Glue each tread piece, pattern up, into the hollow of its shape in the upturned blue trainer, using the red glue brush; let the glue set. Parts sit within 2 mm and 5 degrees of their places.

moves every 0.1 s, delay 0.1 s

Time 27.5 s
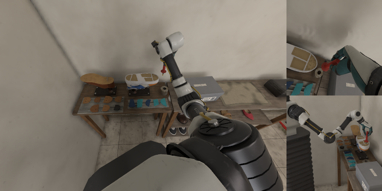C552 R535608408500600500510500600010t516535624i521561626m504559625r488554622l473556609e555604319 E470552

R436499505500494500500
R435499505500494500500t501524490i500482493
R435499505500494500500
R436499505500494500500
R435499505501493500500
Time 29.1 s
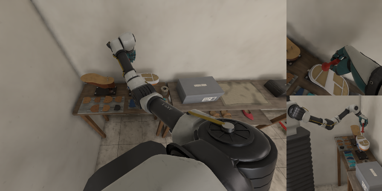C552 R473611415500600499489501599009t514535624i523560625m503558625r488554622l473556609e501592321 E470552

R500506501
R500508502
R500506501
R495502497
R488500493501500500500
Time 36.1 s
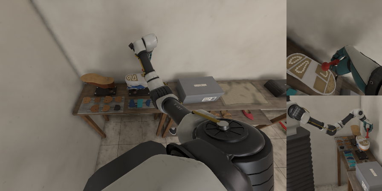C552 R501615419500600500488500599010t515534624i522560625m504558625r488554622l473556609e520599324 E470552

R499498482
R511499484
R516497490
R512492496
R506488497
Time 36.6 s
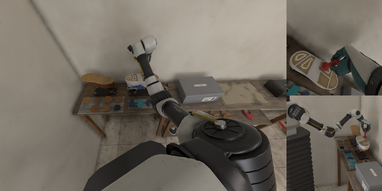C552 R502615414500600500489500599010t515534624i522560625m504558625r488554622l473556609e522603321 E470552

R509488492
R517492485
R524496481
R524498481
R516503487
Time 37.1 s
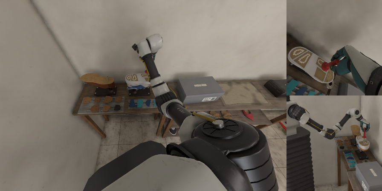C552 R509611409500600500488500599010t515534624i522560625m504558625r488554622l473556609e530606320 E470552

R505507494
R499507499
R497505499
R490501499
R482499498
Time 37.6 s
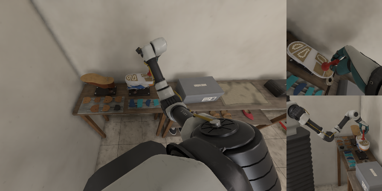C552 R513614406500600500488500599010t515534624i522560625m504558625r488554622l473556609e534609318 E470552

R480497497
R484498494
R494498488
R503498483
R514498486
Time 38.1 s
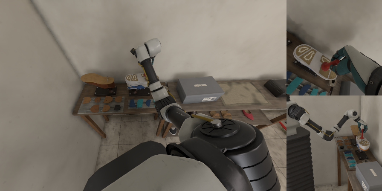C552 R506615404500600500488500599010t515534624i522560625m504558625r488554622l473556609e528610316 E470552

R520498493
R521498500
R518498504
R508498509t503524490
R499497513
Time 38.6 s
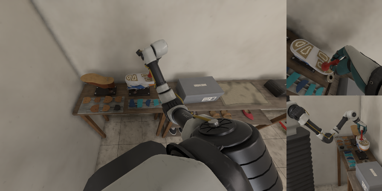C552 R514615402500600500488500599010t515534624i522560625m504558625r488554622l473556609e537611315 E470552

R495492510
R500488503
R515488498
R528491497
R524495498
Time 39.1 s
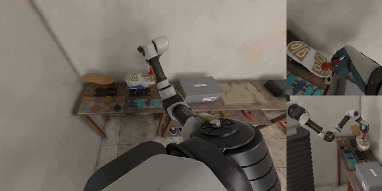C552 R516612406500600500488500599010t516534624i522560625m504558625r488554622l473556609e538608318 E470552

hold
hold
hold
hold
R500498498
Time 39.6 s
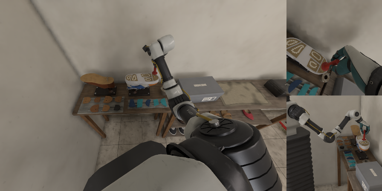C552 R522611406500600500488500599010t516534624i522560625m504558625r488554622l473556609e544607319 E470552

R501499498
R501503498
R500507499
R499507499
R500505498
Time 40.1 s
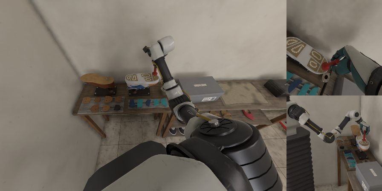C552 R522613406500600500488500599010t516534624i522560625m504558625r488554622l473556609e545608318 E470552

R503502495
R508499494
R512497500
R513498509
R507498516
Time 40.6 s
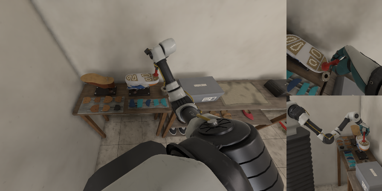C552 R525615405500600500488500599010t516534624i522560625m504558625r488554622l473556609e549609317 E470552

R499498518
R491497517
R487497515
R485497510
R487498504
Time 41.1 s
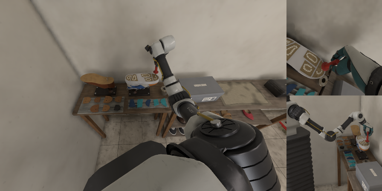C552 R524615414500600500488500599010t516534624i522560625m504558625r488554622l473556609e543604321 E470552

R493498492
R499498483
R502498477
R503497478
R502493485
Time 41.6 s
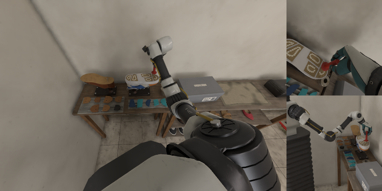C552 R521615411500600500488500599010t516534624i522560625m504558625r488554622l473556609e542607319 E470552

R501488493
R505486498500502500500
R513486499500504500500
R529490498499508500500
R542493498499512500500
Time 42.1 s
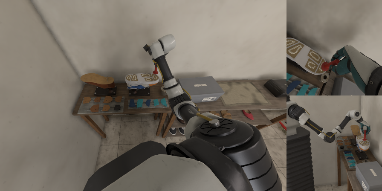C552 R524610407500600500491500600010t516534624i522560625m504558625r488554622l473556609e546607319 E470552

R548495498500514500500
R546495499501513500500
R535495499500510500500
R522496499500507500500
R509498499
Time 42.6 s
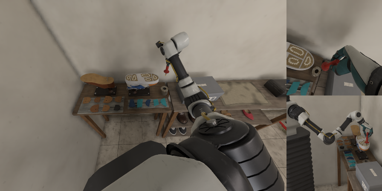C552 R545608407500600500512500599010t516534624i522560625m504558625r488554622l473556609e563602318 E470552

R502498499
hold
hold
R500505498
R501513498
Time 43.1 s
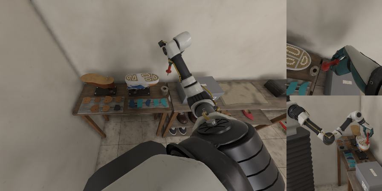C552 R548608407500600500515500599010t516534624i522560625m504558625r488554622l473556609e566601317 E470552

R501527497
R500538498
R500547498
R499549498
R499550498
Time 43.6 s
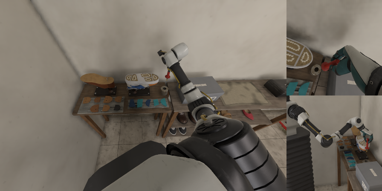C552 R548624407500600500514500599010t516534624i522560625m504558625r488554622l473556609e567606312 E470552

R499550499
R499546499
R499541498
R500529498
R500518498
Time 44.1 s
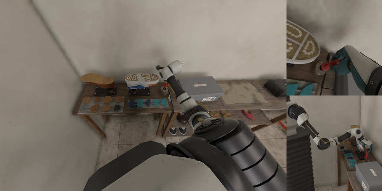C552 R548649407500600500514500599010t516534624i522560625m504558625r488554622l473556609e563614305 E470552

R499511499
R499508499
hold
hold
R499498499
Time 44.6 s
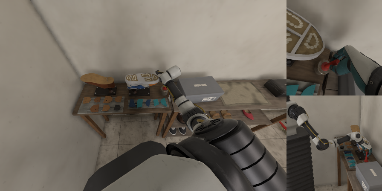C552 R548656407500600500515500599010t516534624i522560625m504558625r488554622l473556609e561616304 E470552

hold
hold
Rt501512496i499491496m500495498
Rt500501500i500499500m500499500
Rt500498500i500502500m500502500r500502500l500502500
Rt500496500i500504500m500505500r500505500l500505500
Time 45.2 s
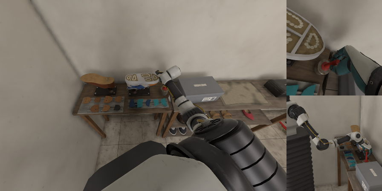C552 R548656407500600500515500599012t516532624i522561625m504558625r488554622l473556609e561616304 E470552

Rt500490500i500510500m500509500r500517500l500513500
Ri499511500m500511500r500514500
Rt499494500i499506500m500507500r500511500l500509500
Rt499499500i499501500l500506500
hold
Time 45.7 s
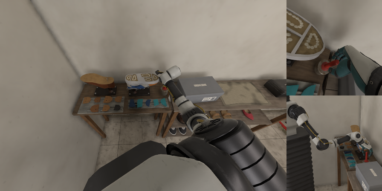C552 R548656407500600500515500599033t515523624i521571625m504570625r488570622l473570609e561616304 E470552

hold
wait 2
R500491499
R500482499
R500472499
R499466499
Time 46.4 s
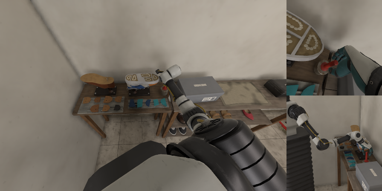C552 R548653407500600500515500599032t515523624i521571625m504570625r487571622l473573609e562615304 E470552

R499462499
R499461498
R498463495501500500500
R496467490
R491478477500501500500
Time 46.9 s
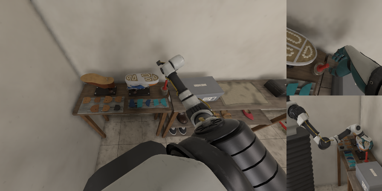C552 R548636406500600501515499599032t515523624i521571625m504570625r487571622l473573609e566611307 E470552

R485489463500503500500
R479498450500504500500
R476501444500504500500
R475503444499504500500
R478502449499504500500
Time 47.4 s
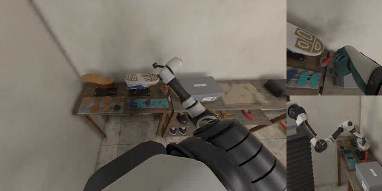C552 R540630388500600502519498598032t515523624i521571625m504570625r487571622l473573609e572615298 E470552

R483502461
R488501475499502500500
R494501488
hold
hold
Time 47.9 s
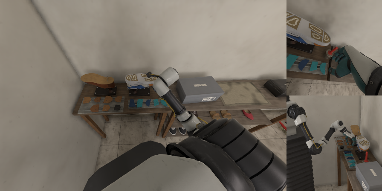C552 R534632371500600501524499597032t515523624i521571625m504570625r487571622l473573609e566623288 E470552

hold
hold
hold
hold
R498499500
R497499500
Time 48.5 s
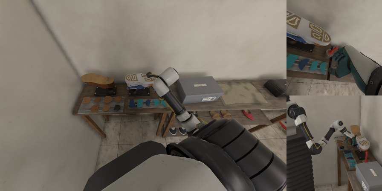C552 R534632371500600501524499597032t515523624i521571625m504570625r487571622l473573609e566623288 E470552

hold
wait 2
Rt500499500i500502500
Rt500492501i499510502m500491494r500495497l500499500
Rt500479502i497522502m501481479r501478485l503486496
Rt500471500i495528499m502475461r502471467l506469480
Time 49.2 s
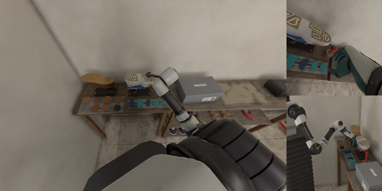C552 R533632371500600501524499597035t515521625i521574626m504568624r488570621l473573609e565623288 E470552

Rt500473497i495524496m501484460r502476454l506469462
Ri498513497m501494473r501491461l502482460
Ri499505498r501499482l501497473
Rm500500496r501500496l501501491
Rr500500498l501500498
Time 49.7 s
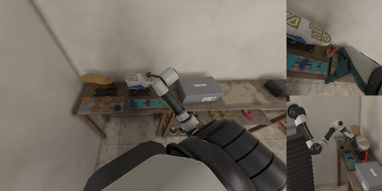C552 R533632371500600501524499597071t515488623i516605624m506544576r490540569l478538565e565624288 E470552

Rr500501497l500501497
Rr500500498l500500498
Rr500501499l500500498
B500500501
B500500511
B500500528
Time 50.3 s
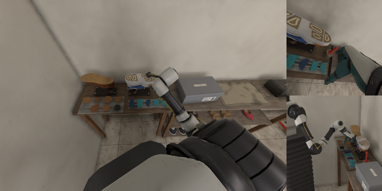C552 R533632371500600501524499597072t515488623i515606623m506544575r490540566l479539560e565624288 E470552

R499499500 B500500543
B500500549
B500500543
B500500527
hold
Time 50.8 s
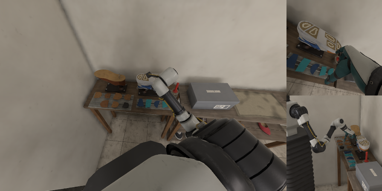C552 R533632371500600501524499597072t515488623i515606623m506544575r490540566l479539560e565623288 E470552

hold
hold
hold
hold
hold
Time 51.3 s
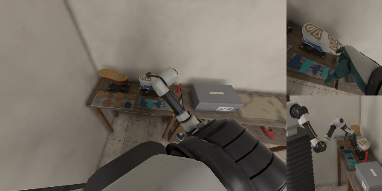C552 R533632371500600501524499597072t515488623i515606623m506544575r490540566l479539560e565623288 E470552

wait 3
R499500499t500501501i500498501
R499506499t500512502i500489502
R499516500t500513502
R498532500t500506501
R498546500i499497500
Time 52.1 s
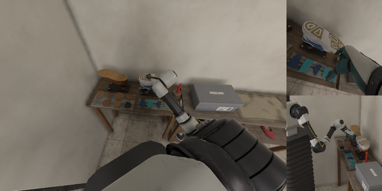C552 R533637371500600501524499597057t515498625i515595626m506544575r490540566l479539560e565624286 E470552

R498556500t500498500i500498500
R499559500
R499555499t500500499
R499548499501499500500t500503500
R499535499
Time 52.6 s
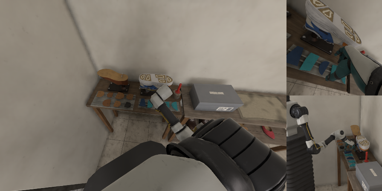C552 R533664372500600500524500597056t515497625i515593626m506544575r490540566l479539560e559629275 E470552

R499523499t500501500i500498500
R499511500t500509501i500489501m500500498r500500498l500501498
Rt500502500i500497500m500500499r500500499l500500499
Rt500511500i500491500m500500498r500500498l500500498
Rt500497499i500507499m500500501r500500501l500500501
